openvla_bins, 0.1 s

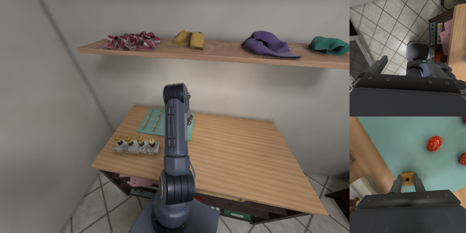R 29 134 944, -21 60 77, 58 -56 59, 31. L -467 301 105, 0 73 69, 44 -62 65, 110. Base. Head -64 43. Camera 1576, 0 -73 -69

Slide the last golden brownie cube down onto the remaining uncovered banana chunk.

128 128 128 128 128 128 59 128 128 128 128 128 128 255 128 128 128 128 128
